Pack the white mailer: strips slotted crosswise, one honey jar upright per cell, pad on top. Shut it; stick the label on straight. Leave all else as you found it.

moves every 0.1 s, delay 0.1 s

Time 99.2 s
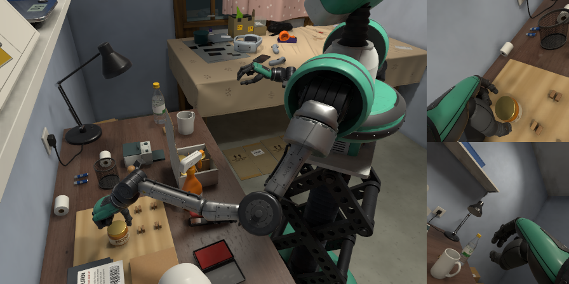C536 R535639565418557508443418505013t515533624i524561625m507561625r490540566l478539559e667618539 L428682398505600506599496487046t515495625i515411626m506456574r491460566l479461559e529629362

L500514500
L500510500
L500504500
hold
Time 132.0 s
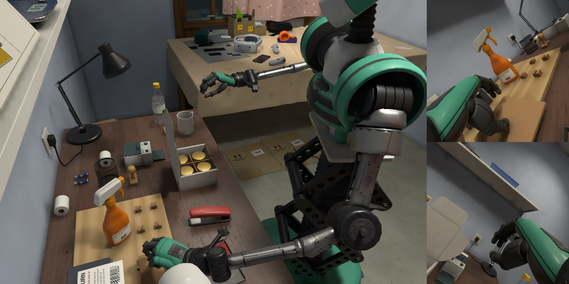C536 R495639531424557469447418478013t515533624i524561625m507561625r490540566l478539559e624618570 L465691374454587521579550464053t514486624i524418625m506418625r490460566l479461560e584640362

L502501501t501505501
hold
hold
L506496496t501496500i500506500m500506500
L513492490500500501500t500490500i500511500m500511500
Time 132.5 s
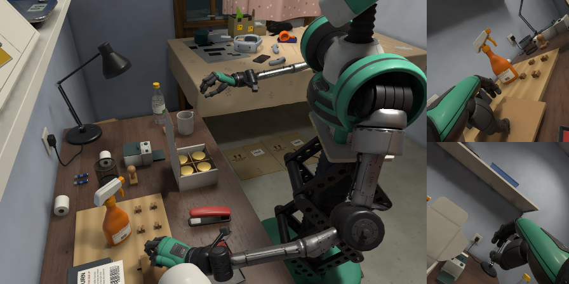C536 R495639531424557469447418478013t515533624i524561625m507561625r490540566l478539559e624618570 L466690374454587521579550464054t515487625i524418625m506418625r490460566l479461560e586640362

L526493480501500503500t500496500i500501500m500501500r500500499
L538498472502500504500t500487498i499505499m500505499r500499498l500500498
L544503468502500505500t500499500i500503500m500503500r500499500l501500500
L542506470502500505500t500497500r500500501l500500501
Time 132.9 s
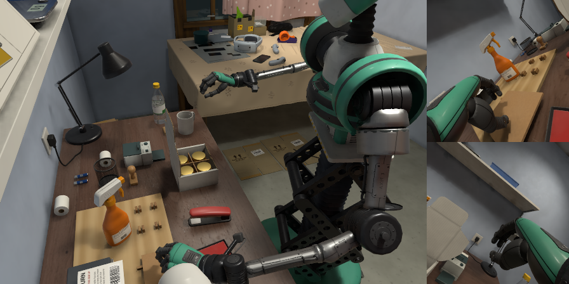C536 R494639531424557469447418478013t515533624i524561625m507561625r490540566l478539559e624618571 L476688366452585522577553465041t515480625i524424625m506424625r490460565l479461559e596640359

L529515479502500503500t500499500i501500500m500501500l500500501
L513523491502500502500t501487497i499505499m500505498r500500498l500500499
L500521502502500503500t500499500i500502500m500501500r500500499l501500500
L495515508502500503500t500496500i500503500m500503500l500500499
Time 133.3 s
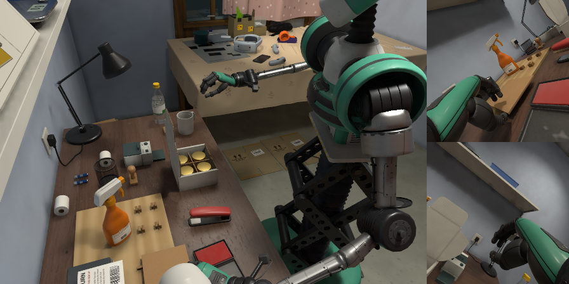C536 R495639531424557469447418478013t515533624i524561625m507561625r490540566l478539559e624618571 L488694358447581524574558467030t515474624i524429625m506429625r490460566l479461559e603642364

L493507510501500503500t499506501i500499500m500499501r500500501l500500501
L493502510501500503500i500499500
L495500506
L498500502
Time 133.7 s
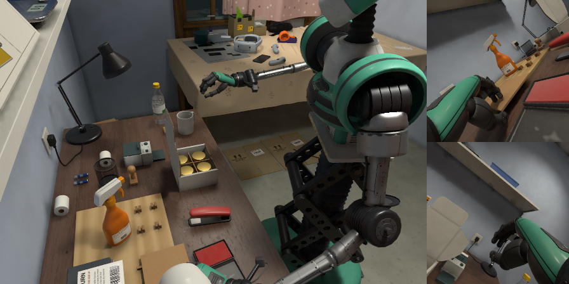C536 R495639531424557469447418478013t515533624i524561625m507561625r490540566l478539559e624618570 L485698361443578526571562468029t515475624i523430625m506431625r490460566l479461560e600645369

hold
hold
L500494500501500502500t500498500i500502500m500502500
L499488501501500503500t500496500i500504500m500504500
L498485501501500503500m500505500e504498497
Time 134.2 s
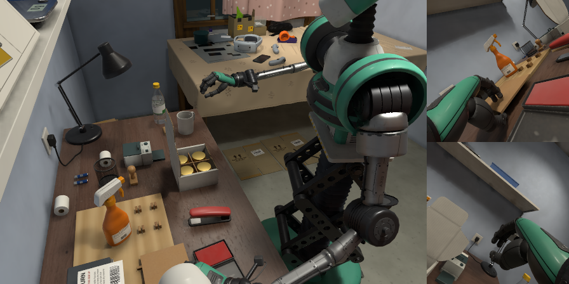C536 R495639531424557469447418478013t515533624i524561625m507561625r490540566l478539559e624618570 L485697362442577526570564468030t515476624i524430625m506431625r490460566l479461560e599645369

L498485501501500503500t500496500i500504500m500505500e503498497
L498485500502500504500t500497500i500504500m500505500e503500499
L498484501502500504500t500497500i500504500m500505500
L498484501502500503500t500497500i500504500m500505500
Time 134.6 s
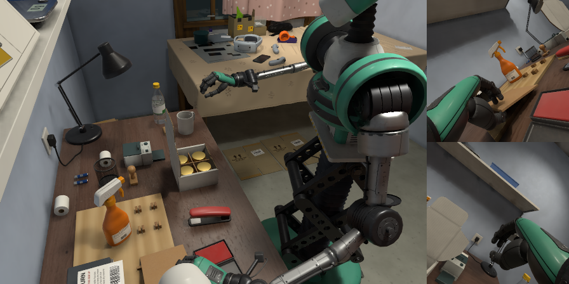C536 R495639531424557469447418478013t515533624i524561625m507561625r490540566l478539559e624618570 L484690362438574528567568470020t515471624i524436625m506437625r490460566l479461560e601645369

L497483501502500504500t500497500i500504500m500505500
L498483501502500504500t500496500i500504500m500505500
L498482501502500504500t500496500i500504500m500505500
L498480500502500504500t500496500i500504500m500505500
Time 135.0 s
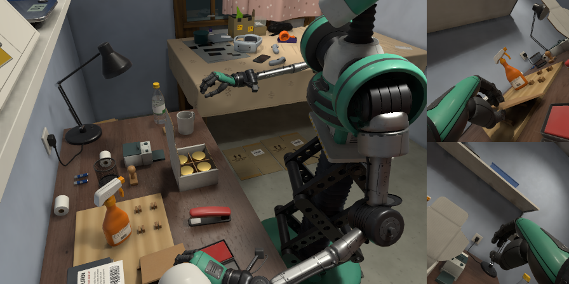C536 R495639531424557469447418478013t515533624i524561625m507561625r490540566l478539559e624618571 L483683363435570530563572472011t515468624i524440625m506443625r490460566l479461560e602645369

L498477501502500505500t500496500i500505500m500505500
L499467501503500507500t500496500i500505500
L500457502504500508500t500501500i500505500m500501500e508498498
L505453510508501507500t500496498i499501499m500503498
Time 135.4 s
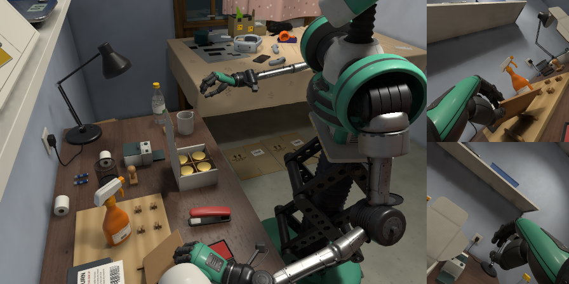C536 R495639531424557469447418478013t515533624i524561625m507561625r490540566l478539559e624618571 L482672363429563532558577474003t515464625i524445626m506448626r490460566l479461560e604645369

L512455520512501505500t501489496i499503498m500506496r500500498l500500498
L519464531516501503500t502482494i498505497m499508495r500500497l501500497
L523473538519502501500t502483494i499507497m499508496
L525478540520503500500r500500497l501499497e529500519
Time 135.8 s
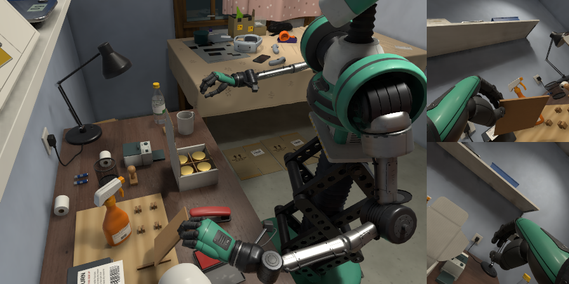C536 R495639531424557469447418478013t515533624i524561625m507561625r490540566l478539559e624618570 L486653371426552542552584487001t515463624i523446625m506448625r490460564l479461558e612645372

L524480538518503499500r500500497
L518484529514502499500l500500498
L512489520510501500500r500500497l500500498
L506495511506501500500
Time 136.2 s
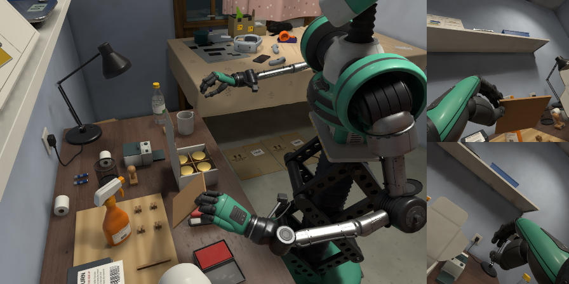C536 R495639531424557469447418478013t515533624i524561625m507561625r490540566l478539559e624618570 L496644387428541555553585507000t515462624i524447625m506448625r490460561l479460555e623645379

Lt501485495r500499497l500499498
L500500500
hold
Lr500499498l500499498
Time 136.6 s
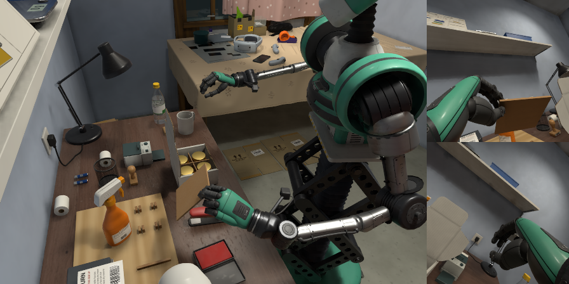C536 R495639531424557469447418478013t515533624i524561625m507561625r490540566l478539559e624618570 L498643390428538558553584511000t515462624i524447625m506448625r490459558l479459553e625645381

B499497502
B496493506
Lr499498499 B494487511
B492482515
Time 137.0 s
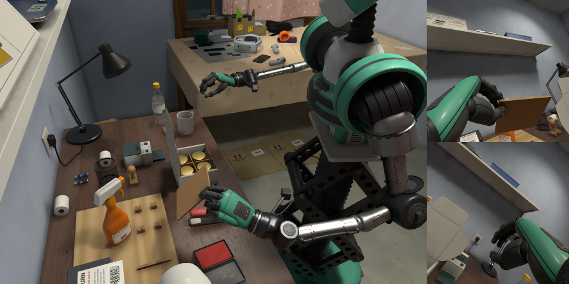C536 R494639531424557469447418478013t515533624i524561625m507561625r490540566l478539559e623618572 L498643390428538558553584511000t515462624i524447625m506448625r490458556l478458551e626645382

B489477520
B487473524
B485469527
B484465530
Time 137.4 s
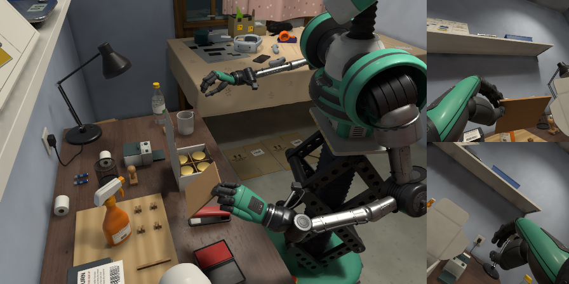C536 R495639534426557464449418475013t515533624i524561625m507561625r490540566l478539559e621618582 L507643393425538554552584514000t515462624i524447625m506448625r490457555l478458551e635645393

B482461533
B481458535
B480456537
B480455539
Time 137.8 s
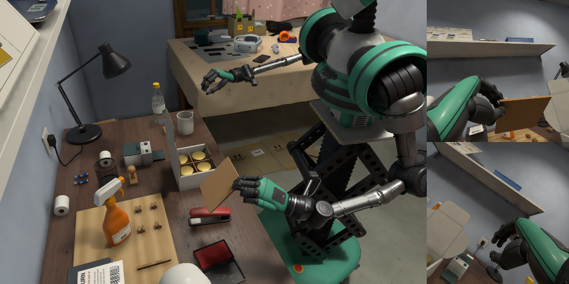C536 R496639539430557457451418470013t515533624i524561625m507561625r490540566l478539559e617618598 L522643400420538546551584519000t515462624i524447625m506448625r490457555l478458551e648645411

B480454539
B479454539
B479455539
B480456538
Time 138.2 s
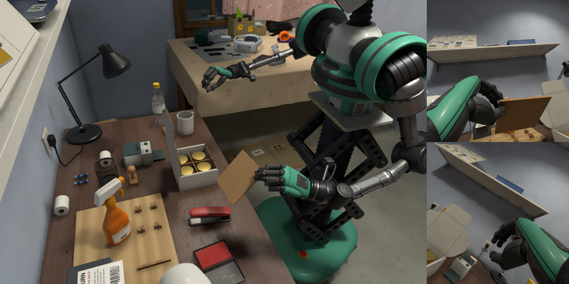C536 R496639545435557450455418465013t515533624i524561625m507561625r490540566l478539559e610618618 L538643410415538537548584525000t515462624i524447625m506448625r490457555l478458551e662645436

B481457536
B482460534
B483463531
B485467528
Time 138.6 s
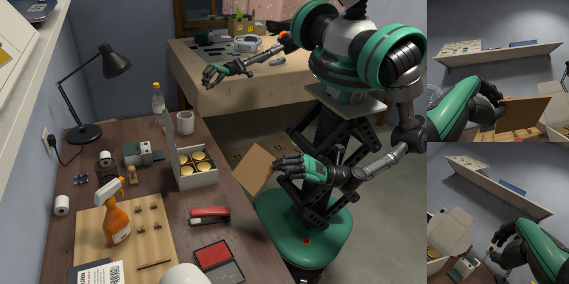C536 R496639551441557443459418460013t515533624i524561625m507561625r490540566l478539559e601618635 L552643421412538527545584529000t515462624i524447625m506448625r490457555l478458551e673645460

B486471525
B488475522
B490480517
B493485513
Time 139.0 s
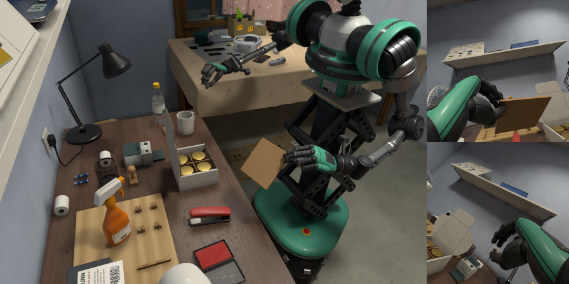C536 R496639555446557438462418457013t515533624i524561625m507561625r490540566l478539559e594618647 L561643429410538520543584533000t515462624i524447625m506448625r490457555l478458551e679645477

B496491508
B498496504
hold
hold
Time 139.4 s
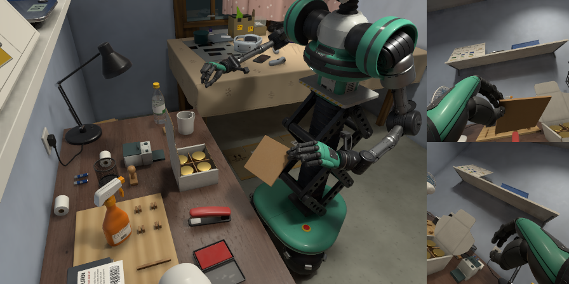C536 R495639556447557437464418456013t515533624i524561625m507561625r490540566l478539559e591618650 L564643432409538518542584534000t515462624i524447625m506448625r490457555l478458551e680645483

hold
hold
hold
R500504500e500503500 L500504500e492508509
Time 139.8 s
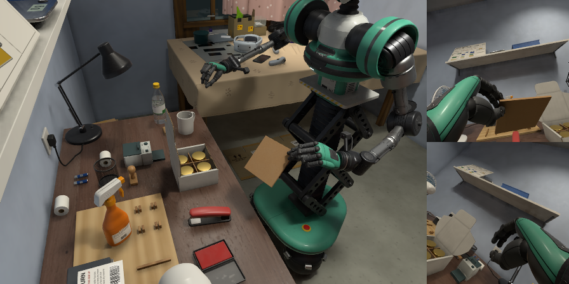C536 R495639556447557437464418456013t515533624i524561625m507561625r490540566l478539559e591618650 L564643432409538518542584534000t515462624i524447625m506448625r490457555l478458551e680645483

R500512499e499510500 L500512500e483519518
R500521500e499517500 L500521500e479527521
R499526500e500522499 L499526500501500499500e479529519
R499528500500500499500e500523498 L499528500e480528516
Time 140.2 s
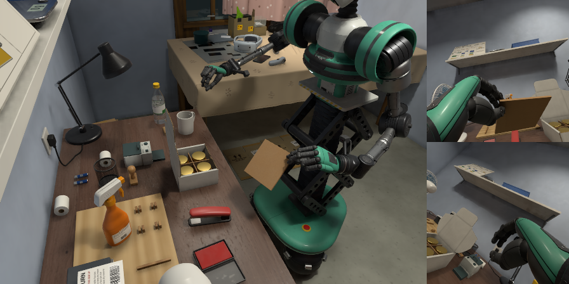C536 R495644555447557437464418456013t515533624i524561625m507561625r490540566l478539559e591621650 L564648432409538518542584534000t515462624i524447625m506448625r490457556l478458551e675651489

R500524500e500521499 L500524500e485525512
R500520500e500520500 L501521500e489523509
R500519500e500520500 L501519500e490523507
R500521500e500520500 L500520500e490523507
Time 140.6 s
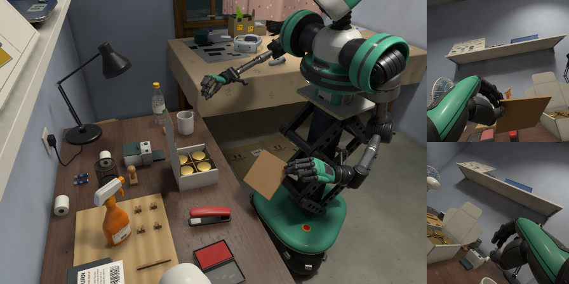C536 R495655555448558437463418456013t515533624i524561625m507561625r490540566l478539559e591631650 L564659432410539518543584535000t515462624i524447625m506448625r490457556l478458551e668662495

R500520500e500520500 L500519500e490523507
R500516500500500501500e501519500 L500516500e490523506
R500509500e501515501 L500510500e491520505
Re501507501 L500502500499500501500e493511504
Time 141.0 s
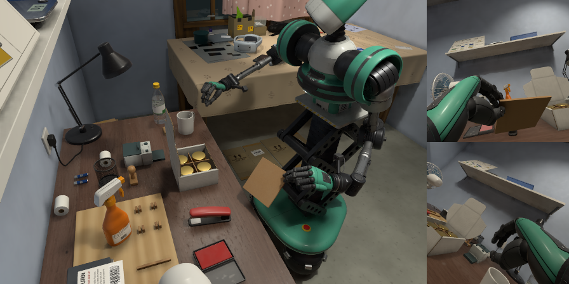C536 R495663556448558437463418456013t515533624i524561625m507561625r490540566l478539559e591639650 L564667432410539518543584535000t515462624i524447625m506448625r490457556l478458551e664672498

R501498500 Le496503502
hold
hold
hold
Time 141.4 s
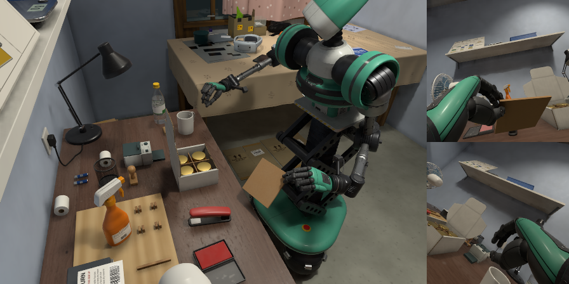C536 R495663555447557437463418456013t515533624i524561625m507561625r490540566l478539559e591641650 L564668432409538518542584534000t515462624i524447625m506448625r490457555l478458551e662675499

R497500493500500497500t500504500i500497500m500496500 L491498504501503501500e503500492
R494499486501501493500t500505500i500496500m500495500 L481493509502506502500e507500481
R491497477502501489500i500496500m500495500 L470488514503509502500e509501468
R488496470503501486500t500504500i500495500m500495500 L461486518503511503500e506501457
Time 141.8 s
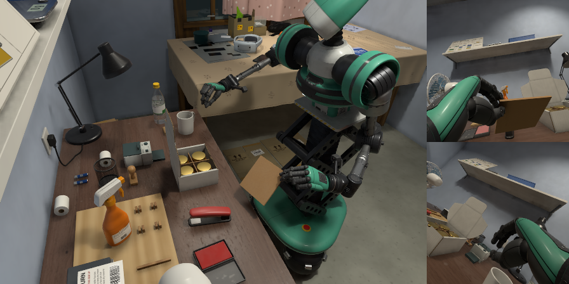C536 R494663553450560438459420456007t515535624i524559625m507558625r490540566l478539559e588641650 L560666434409536522542585533000t515462624i524447625m506448625r490457556l478458551e663675495

R487494465504502484500t500504500i500496500m500495500 L455486522503512503500e499500451
R486494463504502482500t500504500i500495500m500495500 L452486524503511503500e487501457
R486494464504502482500t500504500i499496500e452496483 L452489525503508503500e475504472
R484495466504503482500t500504499m499497499e458505476 L451491525502506502500e468505482
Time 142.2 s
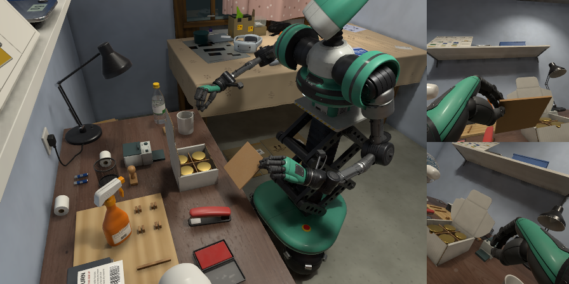C536 R490662539464573442442434453000t515540624i524553625m507552625r490540566l478539559e570639646 L542660444413531539544585530000t515462624i524447625m506448625r490457556l478458551e662676476

R485495465504502482500t501511496i498495498m499494497r500500498l501500498e461512469 L450494526e466503487
R486495463504502482500t501511496i499495498r500500497e463514463 L450496526500501500500e465503493
R487495462504502483500t500504499i500498499m500498499r500500497l501500497 L450499526e464501494
R486495462503502483500r500500497 L450502525e463499493
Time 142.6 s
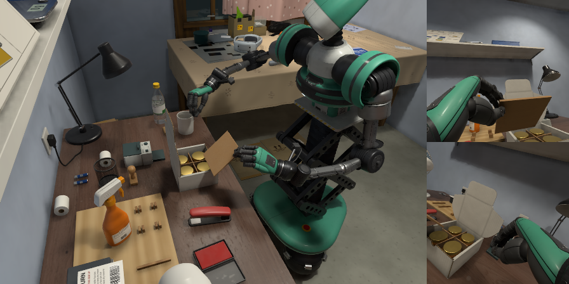C536 R484661524483584448425455452000t515543624i523551625m506550625r490540564l479539558e553643634 L521658455415529545544585529000t515462624i524447625m506448625r490457556l478458551e648677470

R487495464503501483500r500500497l500500498 L452507522e463497494
R489496467503501484500r500501498l500501498 L455511518e462498503
R491496475503501488500 L465510514e467498509
R494497483502501492500 L476507510e476498509
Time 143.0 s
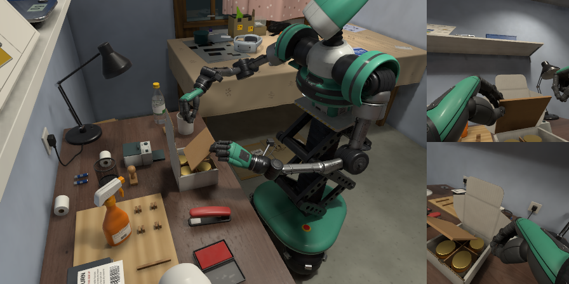C536 R479659510503588453416477451000t515542624i524551625m506550625r490540561l479540555e541647614 L501661464415529545545585529000t515462624i524447625m506448625r490457556l478458551e632676469

R497498492 L488503505e488498505
L496501502e496499502
R501499500 Le499500501
hold
